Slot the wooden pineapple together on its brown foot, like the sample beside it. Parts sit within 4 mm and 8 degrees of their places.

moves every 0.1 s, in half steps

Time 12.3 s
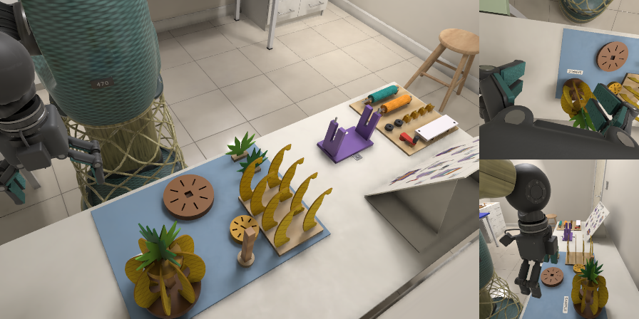C549 R430621334500600500593500537112e325519375

hold
R500482500
R500454500
R501432503
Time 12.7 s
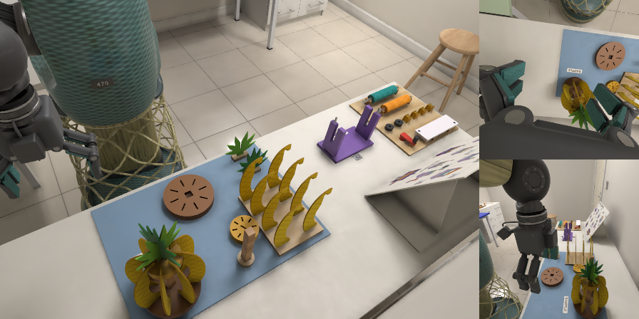C549 R430614334500600500593500537112e325518376

R502420501e487488520
R502422501e488490517
R501430498e492490518
R500452500e496492514
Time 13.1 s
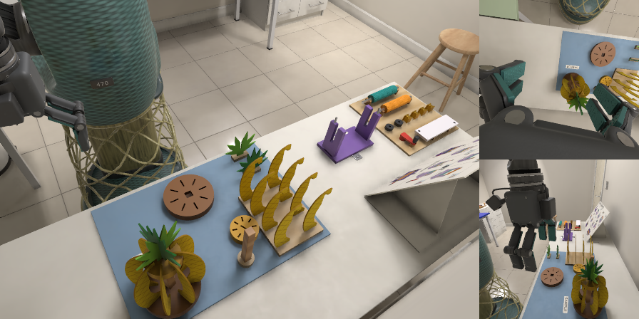C549 R430599334500600500593500537112e322515381

R501480503
hold
hold
R500500500
hold
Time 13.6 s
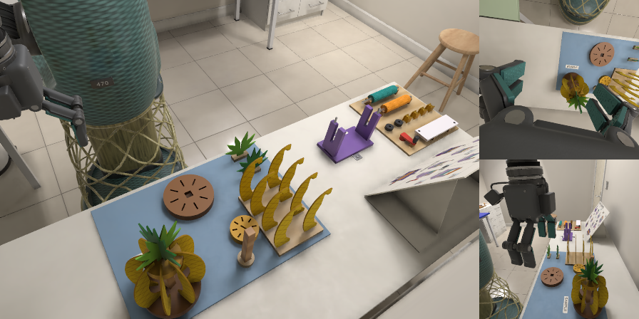C549 R430597334500600500593500537112e322515382

R505500502501500498500
R513500506502500496500
R519498511503500493500
R526496516505502489500e505498504
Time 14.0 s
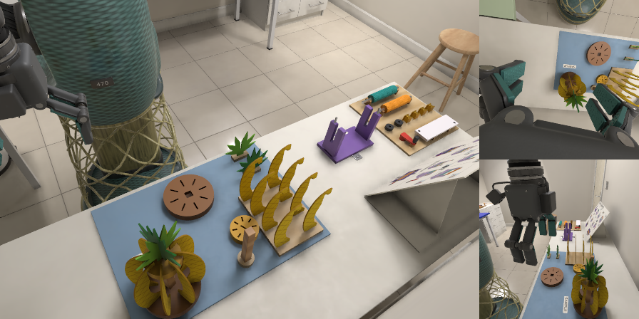C549 R432597335502600501593498537112e322515381

R533496519506502487500e508494508
R542494523506502485500e507496503
R550492526508504482500e507496503
R555490528510504478500e507496503
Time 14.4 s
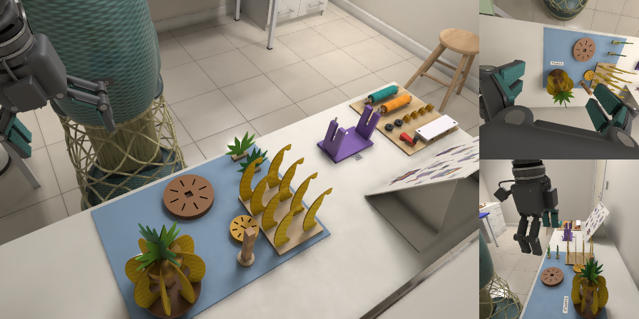C549 R441595340514599506593484534112e324514382

R561486531510506476500e507496503
R566482533512506473500e509496504
R573478534513508471500e509496504
R576472535514510469500e511496505
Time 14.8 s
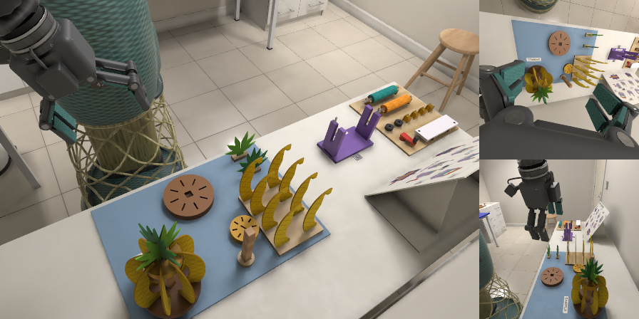C549 R456592347534593514589464527112e327513383

R581466535514512467500e511494505
R581462533514516467500e513494506
R583458530517518466500e513494506
R585452526518520464500e514496504
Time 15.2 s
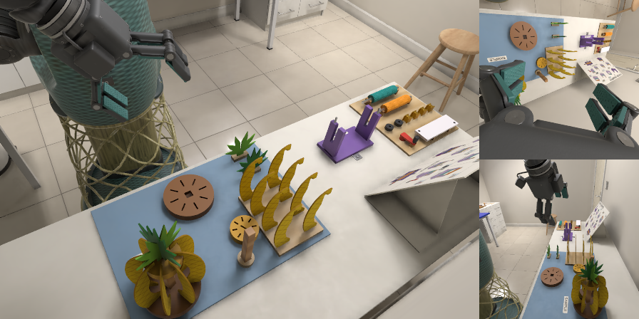C549 R471585354554583518582444515112e331511385

R583446519518524464500e513494506
R581444516518526464500e515494506
R577444509520530465500e515494506
R572444499520532465500e517496505
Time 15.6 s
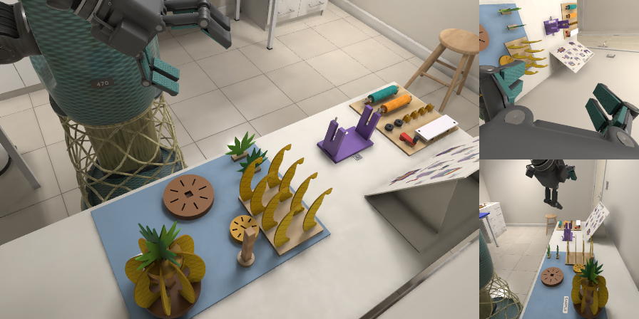C549 R492572358578561515562423488112e336509387

R567444492521536468500e517496505
R559448484522538470500e519496506
R552454477521540472500e519496506
R543462471521544477500e520496504
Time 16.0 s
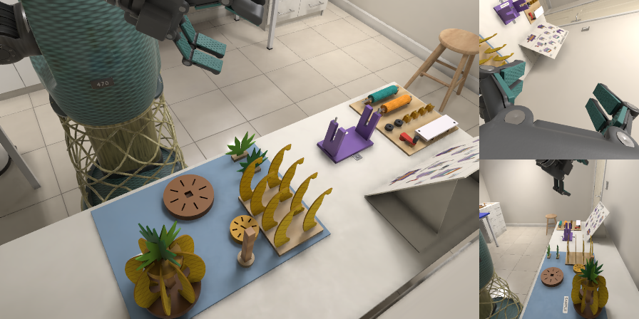C549 R505560355591541499537416461112e341508390

R532472466522546479500e520496504
R523480462523548482500
R513492460523548488500
R504504460524548491500e523496508
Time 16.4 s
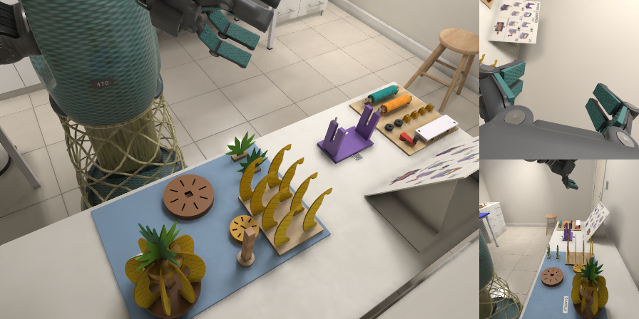C549 R510556346591532473509422438112e346506392

R494514463525550493500e520498504
R485526465527550499500e522496505
R477534468527550503500e524496506
R470540469528550506500e524498506
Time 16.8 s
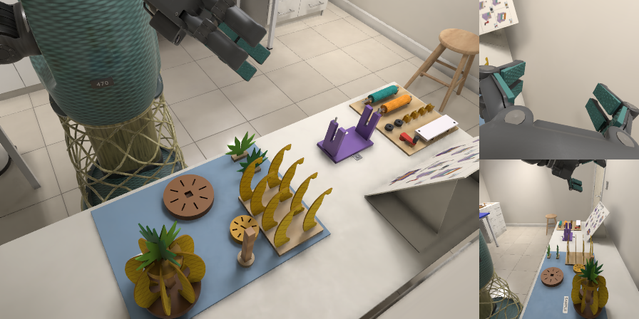C549 R508561339577538448482436425112e351506393

R463544469529548508500e524500504
R459546469531548509500e523502497
R456548472533546510500e522506490
R455550474535544511500
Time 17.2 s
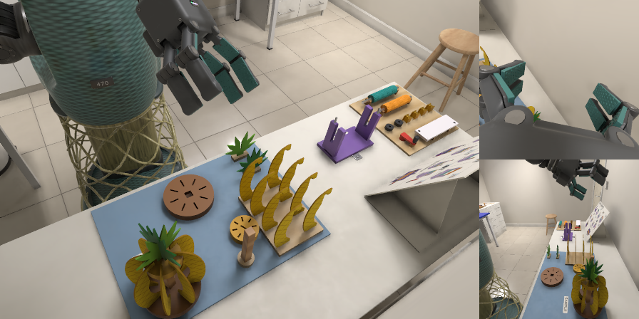C549 R499571332553556436458453423112e355506392

R454546476535542511500
R455544478535540509500
R459542484537536510500e516516474
R463540490537532510500e516516474
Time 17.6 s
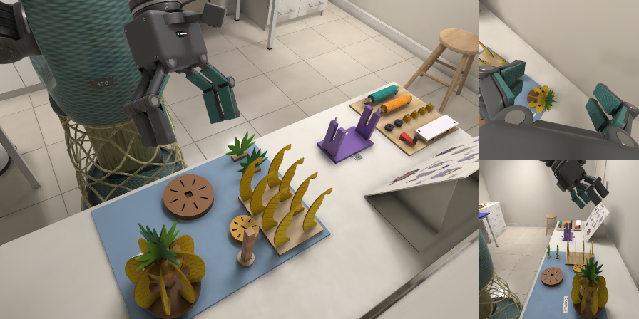C549 R489581327530576442438469428112e358509387

R467536496537530510500e514518473
R469532502535528509500e514518473
R473528508535524511500e511518474
R477524512533520510500e512516477
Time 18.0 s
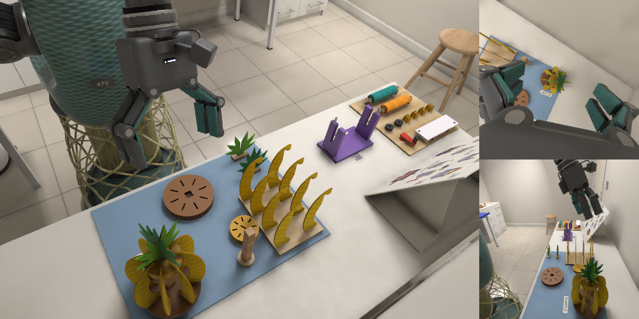C549 R482588327514591461425483436112e360513381

R481520514532518507500e510514478
R485516515530516507500e509514480
R486510516525512507500e507514484
R489508515524510506500e507512484
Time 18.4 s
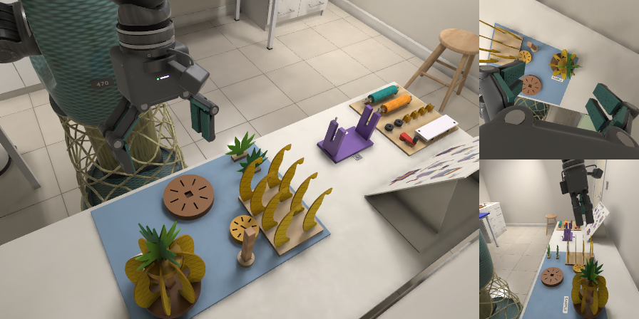C549 R478592330505598481419493442112e362516377

R492506514522508505500e506510485
R493504512518506504500e505510489
R493502512515506505500e504510491
R495500511514504504500e504508491
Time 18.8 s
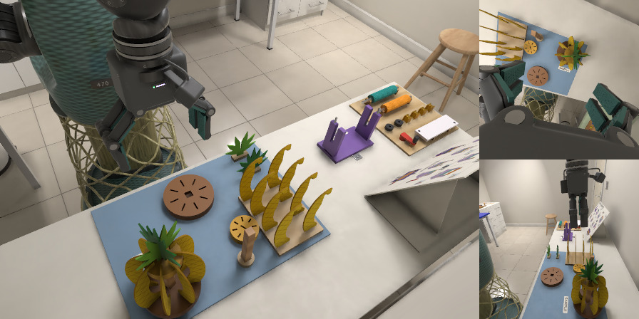C549 R476593333501600495416498446112e363518375

R499500506510502502500
R498502504506502501500
hold
R499498502
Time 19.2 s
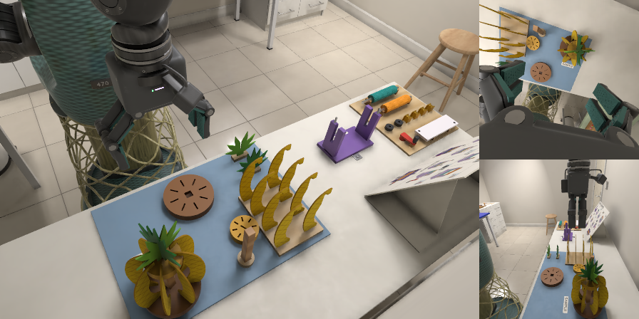C549 R476593334500600500415500448112e363519373

hold
hold
hold
R518522499500500500460e509522474
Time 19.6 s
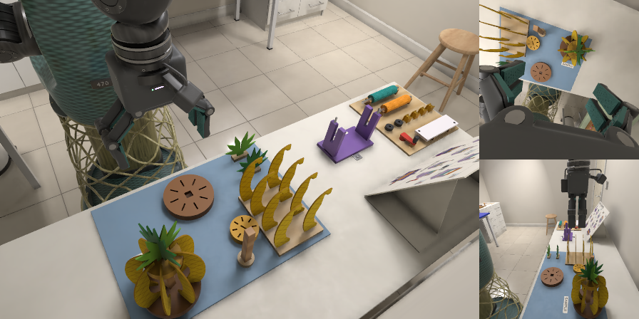C549 R476593334500600500415500447112e363519373

R536548498500500500460e527536459
R551570494499500502460e547536468
R559578495500500500460e561534476
R566582498500500500465
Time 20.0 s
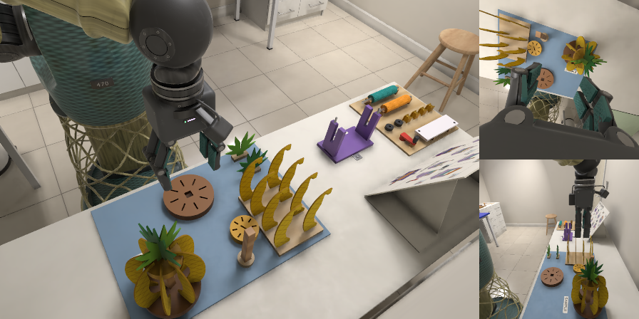C549 R486606333500600500415500447069e373527366

R570590495
R570596494
R570596494
R565590496
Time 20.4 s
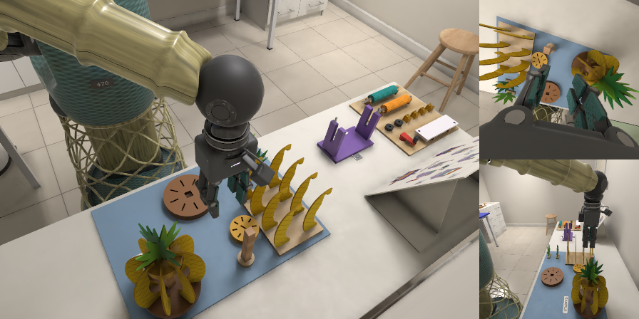C549 R502627332499600501415499447043e390538362

R561584496
R552572496e557542494
R541558496
R522534499
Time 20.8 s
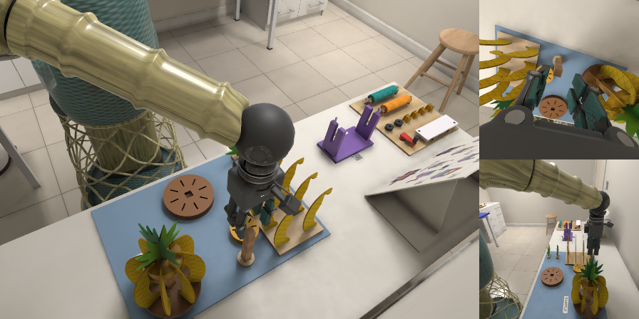C549 R513643331499600500415499447043e403548360

R507516499
R500504500
hold
hold
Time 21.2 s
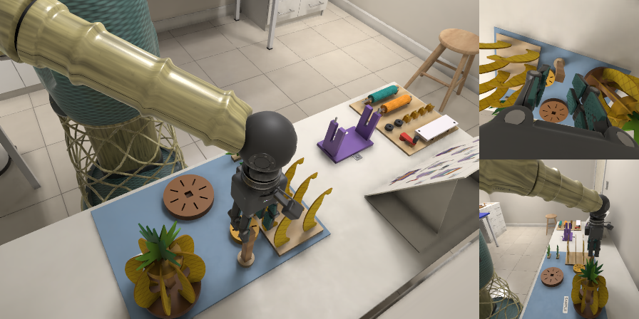C549 R514645331500600500415500448043e404549359

hold
R498518499
R497540501500498500500
R500560500
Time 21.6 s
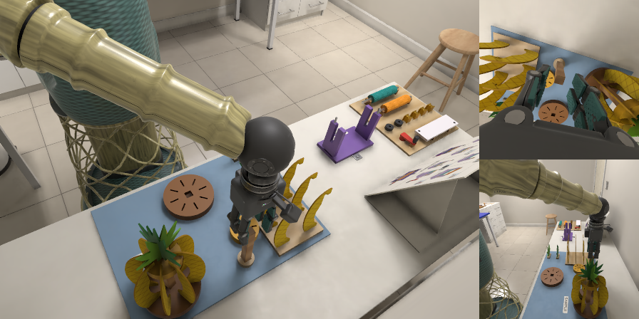C549 R514648331500600500415500447043e404551358

R500564500500498500500
R500552500
R500536500
R497520501
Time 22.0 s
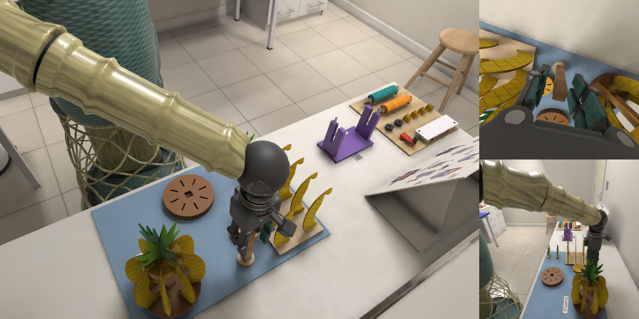C549 R514661331499600500416500446044e406556356

R497510501500500500460
R500502500500500500460
R500500500500500500460
R500500500500500500477
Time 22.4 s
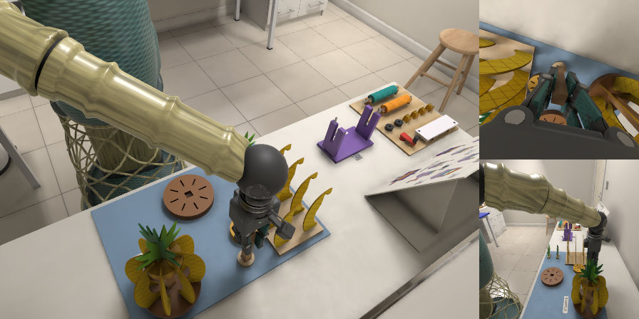C549 R514663331499600500416500446017e406557355

hold
hold
R502476501e498484510
R498454504
R482450521
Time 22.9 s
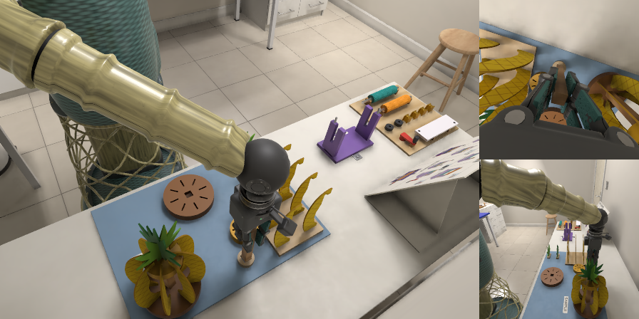C549 R514658331499600500416500446017e406554357

R464462537
R452470551
R442476564
R436484577e448442525
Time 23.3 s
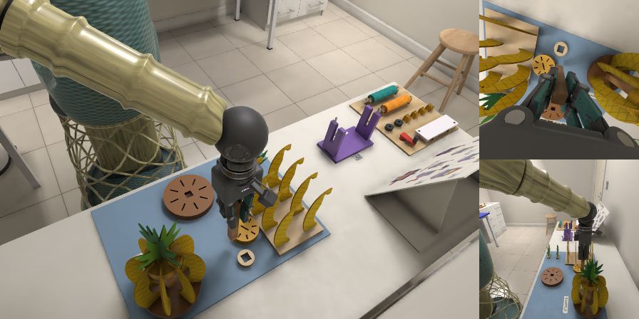C549 R503651342500600500416500446017e396543360

R432490581502502501500e450442529
R429496583502502501500e450448529
R430500581
R433504578
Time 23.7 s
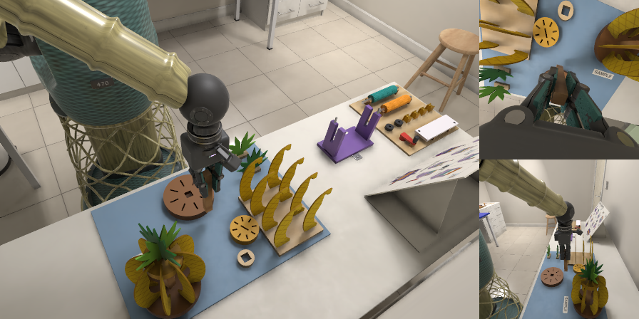C549 R488650360500600500415500447017e385530367

R440508572502502501500
R449512561
R459512548
R477510527
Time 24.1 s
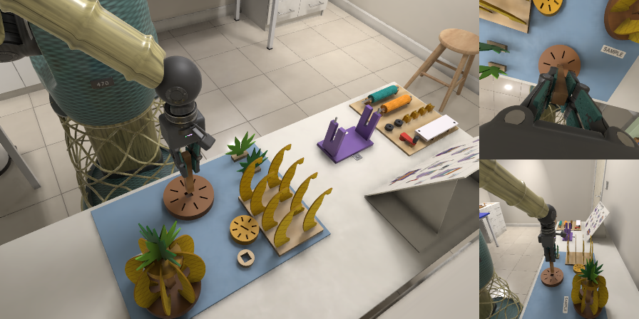C549 R477652372500600500415500448017e379524371

R494508508
hold
hold
hold
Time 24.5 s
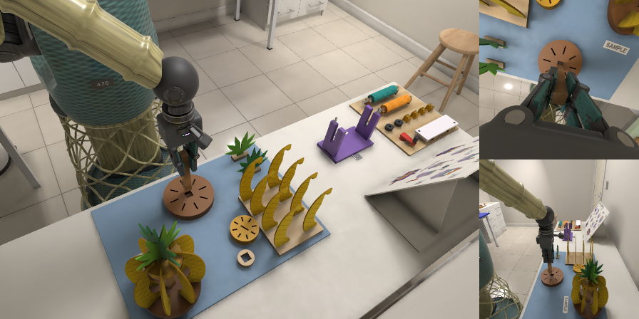C549 R475653375500600501415500448017e379524371

hold
hold
hold
R501502498
R502504496
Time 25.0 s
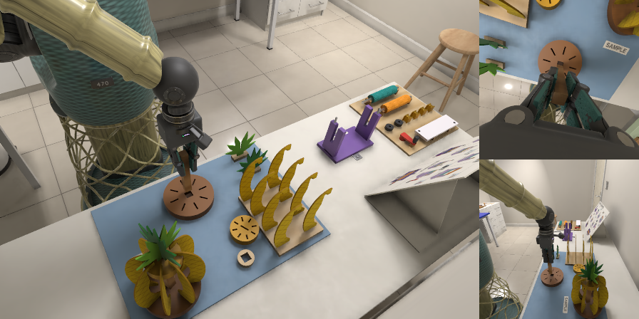C549 R475654374500600500415500448017e379525371

R503506493499500502500
R505508493
R504510495
R502508496
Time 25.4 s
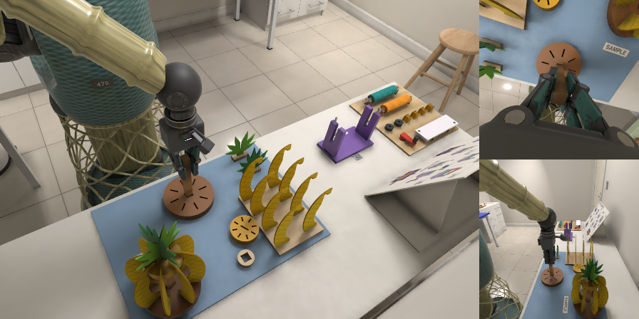C549 R476656373499600500415499448017e381526370

R501506498
R502506501e508498506
R502506501
R500506500
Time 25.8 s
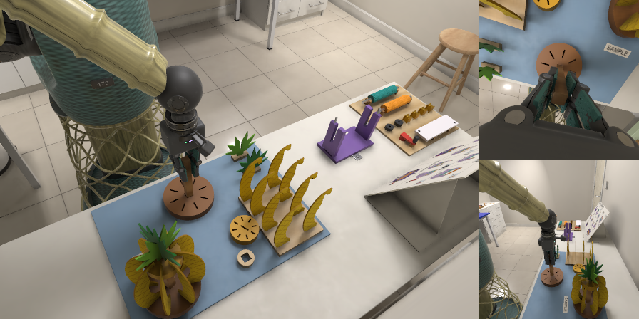C549 R477657373499600500415499448017e382526371

R498508499
R500510500
R500510500
R500508500
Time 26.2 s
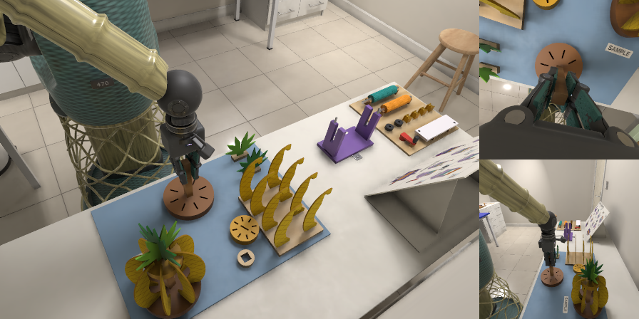C549 R476659373499600500415499448017e383527370

R500508500
R499506502
hold
hold
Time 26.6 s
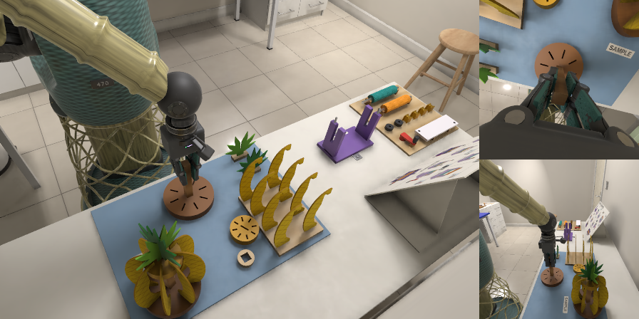C549 R476660373499600500415499448017e383527370

R500500500
R500500500500500500515
hold
hold
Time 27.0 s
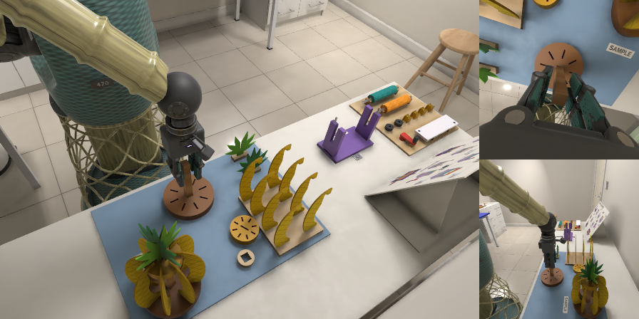C549 R476660373499600500415499448033e383527370

hold
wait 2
R500478500
R500456500
R500440500
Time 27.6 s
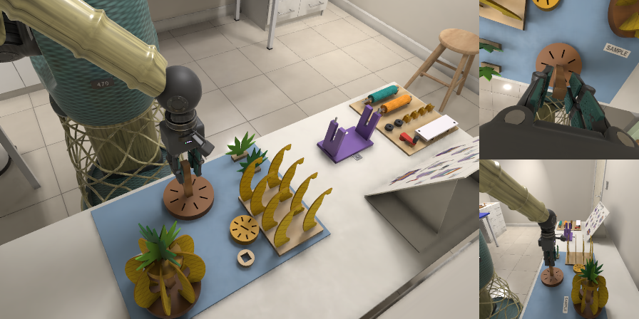C549 R476655373499600500415499448032e381525371

R503436497500500500468
R514450484
R526472470500498500500
R537498460
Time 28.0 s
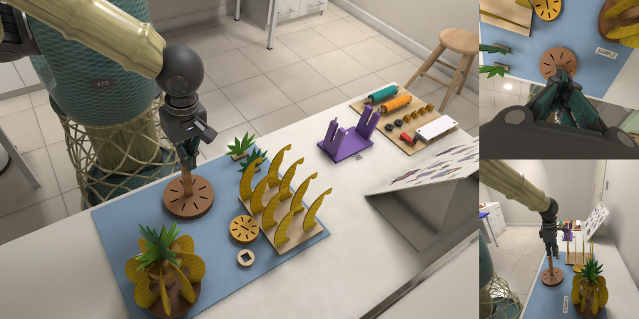C549 R479645369499600500415499447000e377524371

R546518455e539528480
R552538455e553536479
R556552457e558546477
R556566457e561554474
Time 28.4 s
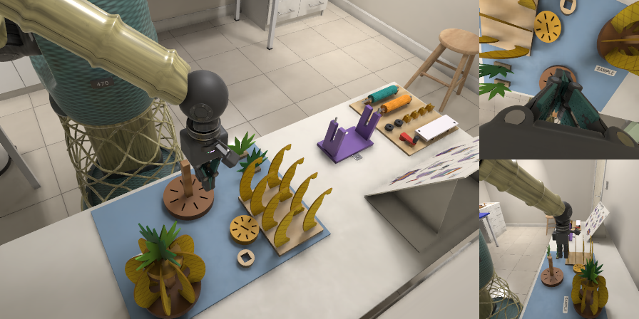C549 R489650361499600500415499447000e388533366

R557570459499500497500e563556475
R555572463e562556479
R549570467
R541562472
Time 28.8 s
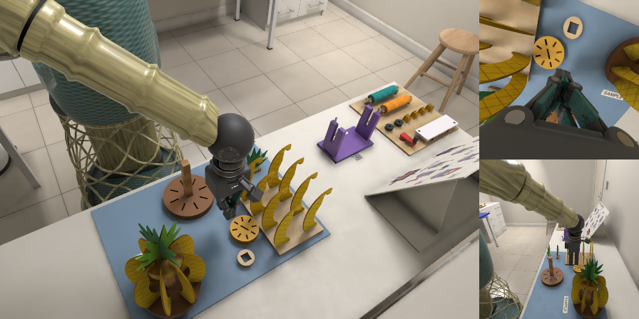C549 R502667351499600500415500447000e401546361

R533552479499502497500
R517534490
R505516498
hold
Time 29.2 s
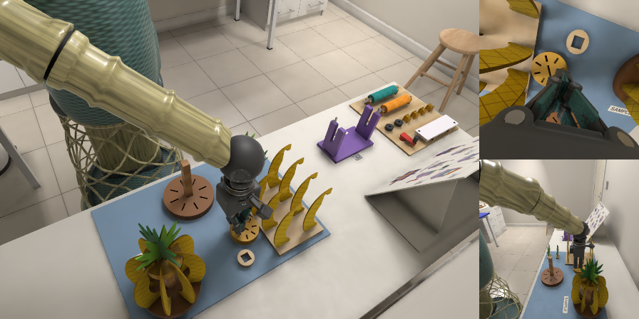C549 R507675348500600500415500448000e406552359

hold
hold
R500502500
R500508500
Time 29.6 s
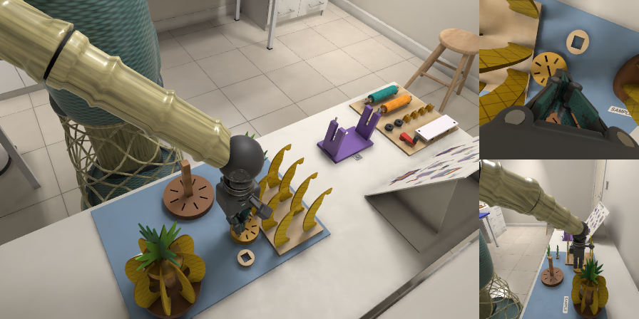C549 R507675348500600500415500448000e406552359

R500510500
R500510500
R500510500
R499512502
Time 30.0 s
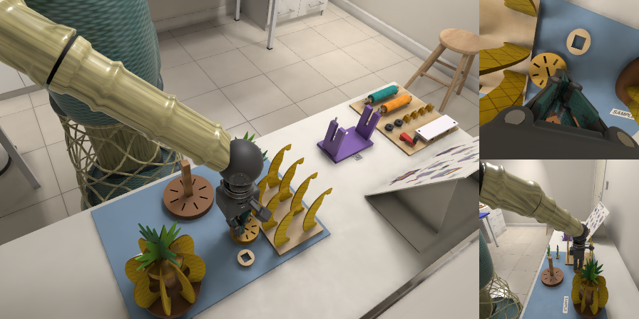C549 R507678348500600500415500448000e407553358

R500512500
R502510501
R502508501
R499508502
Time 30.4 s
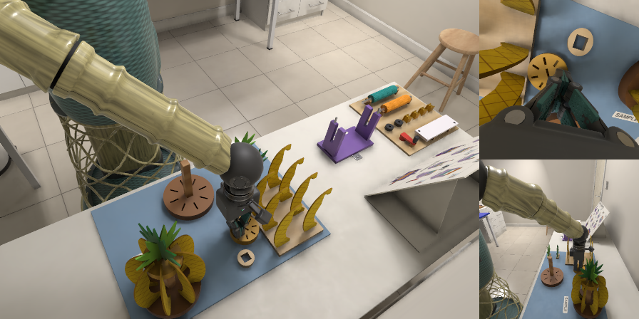C549 R507680348500600500415500448000e408555358

R499508502
R500506500
R500500500
hold
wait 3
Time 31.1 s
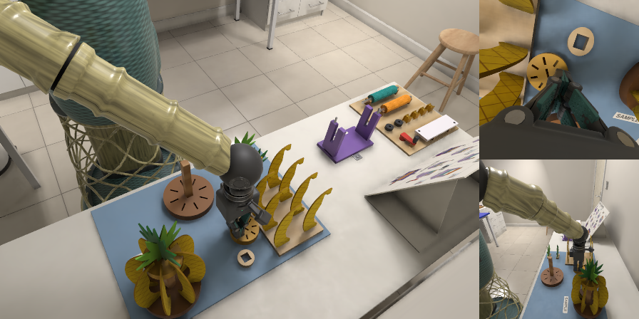C549 R507681348500600500415500448000e408555358

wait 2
R498502499
R494502499
R486502498
R476502496
